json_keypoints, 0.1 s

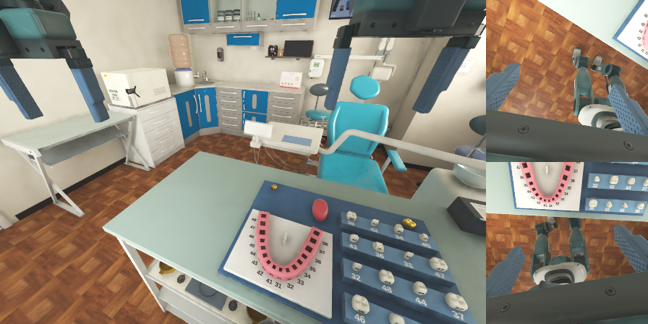R 391 -143 493, 0 0 -100, 0 -100 0, 110. L 361 320 471, 0 0 -100, 0 -100 0, 110. Base. Head 7 33. Camera 118 10 557, 83 10 -54, 12 -99 0
{"right": {"points": [391.4, -143.5, 612.5, 391.3, -78.4, 492.5, 391.2, -208.4, 492.5]}, "left": {"points": [361.0, 320.5, 590.6, 361.1, 255.5, 470.6, 360.9, 385.5, 470.6]}, "base": [0.0, 0.0, 0.000], "head": [0.118, 0.574]}

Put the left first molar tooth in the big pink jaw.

{"right": {"points": [391.2, -143.0, 612.5, 391.1, -78.0, 492.5, 391.0, -208.0, 492.5]}, "left": {"points": [360.8, 320.9, 590.6, 360.9, 255.8, 470.6, 360.8, 385.8, 470.5]}, "base": [7.6, 1.1, 0.015]}
